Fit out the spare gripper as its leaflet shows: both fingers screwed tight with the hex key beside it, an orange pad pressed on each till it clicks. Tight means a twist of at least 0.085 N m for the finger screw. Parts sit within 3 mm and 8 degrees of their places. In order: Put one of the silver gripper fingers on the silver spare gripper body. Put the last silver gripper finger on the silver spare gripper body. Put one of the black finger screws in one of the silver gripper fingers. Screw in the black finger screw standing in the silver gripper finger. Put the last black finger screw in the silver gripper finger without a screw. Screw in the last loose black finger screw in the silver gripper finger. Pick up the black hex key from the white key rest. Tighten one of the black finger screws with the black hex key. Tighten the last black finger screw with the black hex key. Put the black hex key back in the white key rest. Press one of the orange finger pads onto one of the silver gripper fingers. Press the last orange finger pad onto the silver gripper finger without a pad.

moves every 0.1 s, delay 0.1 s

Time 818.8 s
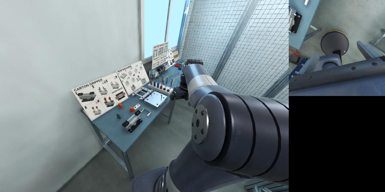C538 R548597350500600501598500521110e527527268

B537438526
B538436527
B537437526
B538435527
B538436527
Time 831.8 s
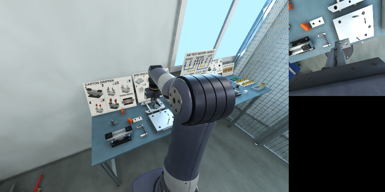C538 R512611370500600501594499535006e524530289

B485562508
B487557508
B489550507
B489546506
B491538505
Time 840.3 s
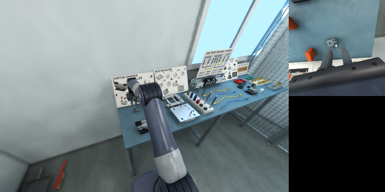C538 R474649408500600500412500453026e502561333

R501509500
R501518500500501501500
R501524500
R502524500
R501518500
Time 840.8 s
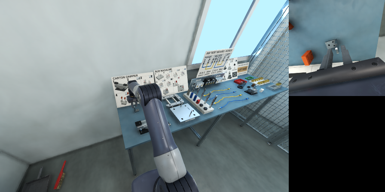C538 R474658408499600500411499454026e502565336

R501510499
hold
hold
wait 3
R500499499
hold
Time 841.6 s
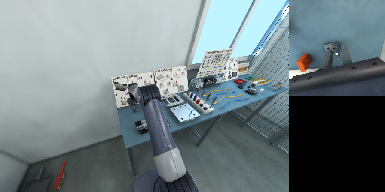C538 R475661408499600500411499454026e501566336

hold
hold
R501499499500500500474
hold
hold
hold
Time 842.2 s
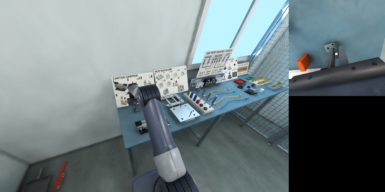C538 R474661408500600500411499454006e501566336

hold
hold
R500494499
R500484499
R502475495501492500500
R505473488501478500500
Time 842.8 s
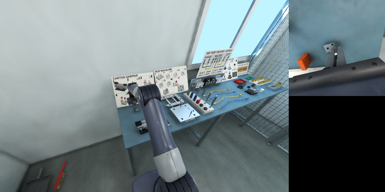C538 R474657408499600500412499453006e502563334

R507476480500463500500
R509480476499454500500
R510483473499449500500
R510484473500447500500
R509484473500447500500
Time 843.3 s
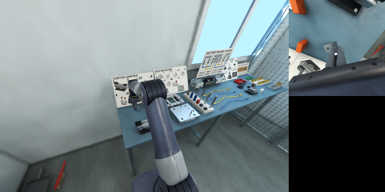C538 R478647396500600500470500404006e506550323

R510483472500447500500
R510483472500447500500
R510483473499447500500
R510484473499446500500
R510484473499447500500
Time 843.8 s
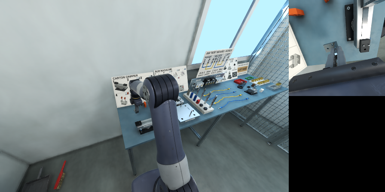C538 R483638382500600500564500423006e510540310

R510483472500446500500
R510483472500446500500
R509486474500449500500
R509490476499453500500
R507499482499465500500
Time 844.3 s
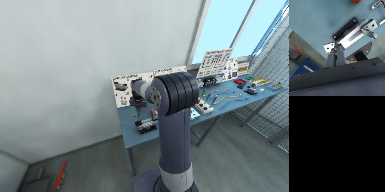C538 R488630368500600501600500510006e515533296

R504509491500483500500
R501512498500495500500
R500507500
hold
hold
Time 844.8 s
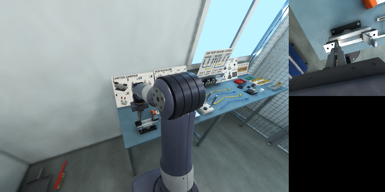C538 R489634364500600500594500533006e515533296

hold
hold
R501499500
hold
R501499500
R501499500
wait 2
R502503498
R503507496
R503509495500499500500
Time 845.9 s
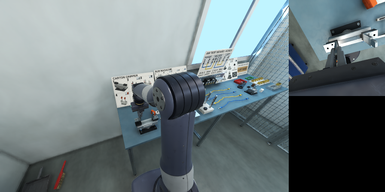C538 R489635364500600500594500533006e515533296

R503509495
R502508497
R501506498
R501507499
R500509499
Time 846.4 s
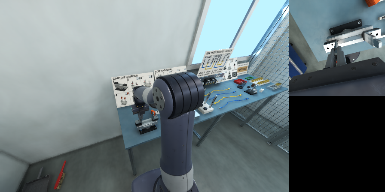C538 R490638363500600501594500534006e515533297

R500510499
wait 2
R500506499
R500502499
R500499499
R500497498
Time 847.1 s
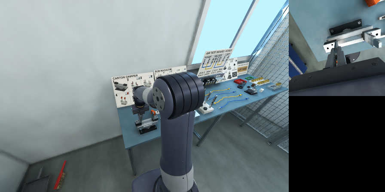C538 R490638363500600500594500534006e515533296

R501496499500501500500
hold
hold
hold
R500501499
R500503499
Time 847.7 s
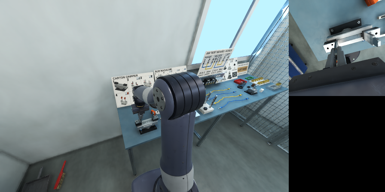C538 R490638362500600500594500533006e515533296

R500504500
R501504500
R501504500
R501504500
hold
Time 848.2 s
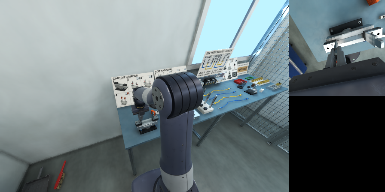C538 R490640362500600500594500533006e515533297

hold
R500501500500500500514
R500501500500500500512
hold
hold
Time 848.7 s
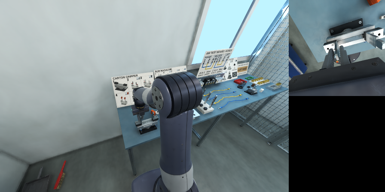C538 R490640362500600500594500533018e515533297

R501495499
R501486499
R501472500
R502457501500499500500
R509462508500493500504
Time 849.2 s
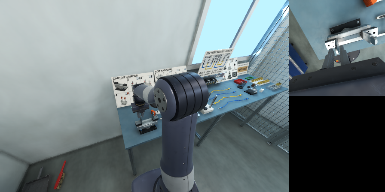C538 R490629363500600500594500534018e517531292

R520485520500483500500
R530508532500474500500
R535522538500469500500
R538527541500467500500
R538528541500467500500
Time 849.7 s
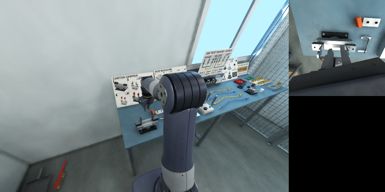C538 R505632379500600500569500572022e520536304

R538529541500467500500
R538529541501467500500
R537529540501467500500
R533529535501471500500
R525530526501478500500
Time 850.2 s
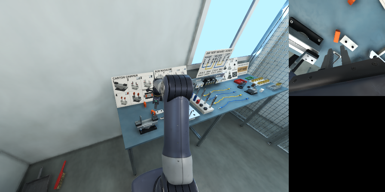C538 R525648400499600500516501599022e526549326

R513530513501489499500
R504526504501496499500
R500518500
R500509499
hold
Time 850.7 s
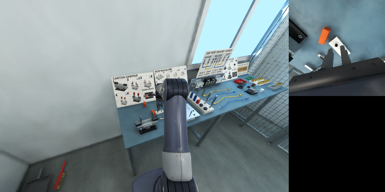C538 R528660404500600500505500600022e528555332

hold
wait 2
R499507499
R499515498
R499517498
R499514499
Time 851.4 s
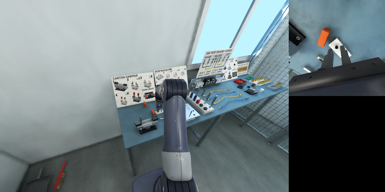C538 R528664403500600500506500600022e527557334

R499508499
hold
R501499499
hold
R501499499500500500478
R500499499
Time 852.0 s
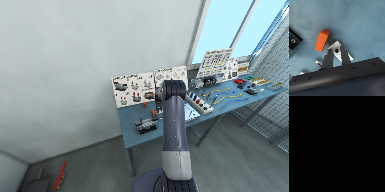C538 R528667403500600500506500600022e527558335

hold
hold
R500498499
R500491499
R500480499
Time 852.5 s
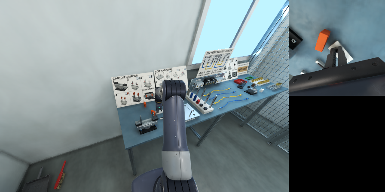C538 R528667403500600500506500600008e527558334

R500464499
R498453496500497500500
R487454485500484500500
R474464474499470500500
R466472465499460500500
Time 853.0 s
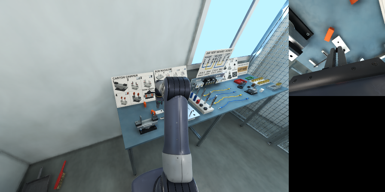C538 R523647399500600501489499599008e524547323

R462476461500455501500
R461477460500454501500
R460477459499453500500
R460477459499453500500
R460478460499453501500
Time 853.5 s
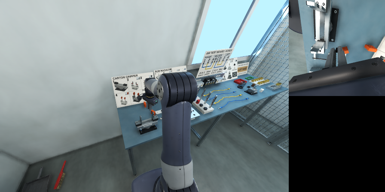C538 R502634379501600500418500558008e518535303

R461478460499453501500
R463481462499456500500
R472493471500466500500
R482507482500478501500
R492520492499489501500
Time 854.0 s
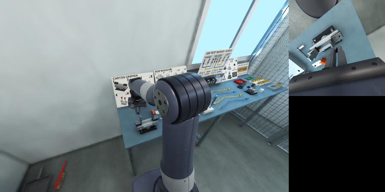C538 R484626361501600501401501486008e515531291

R497527498
R500527500
R501523499
R501515500
R501509500
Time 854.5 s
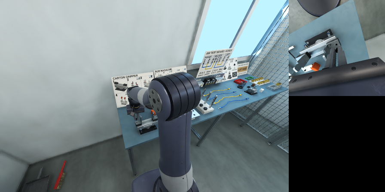C538 R482639360500600500402500480008e512533297

hold
hold
hold
R502504499
R502508499
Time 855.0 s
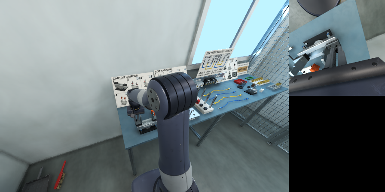C538 R482642360500600500402500481008e512534298

R502509499
R501507500
R501507500
R501507499500504500500
R501504499500525500500
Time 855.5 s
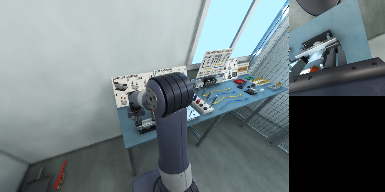C538 R483646360500600500401500483009e511535300

R501501500500547500500
R501501500500558500500
R501501500500559499500
R501501500501561499500
R500501500501561499500
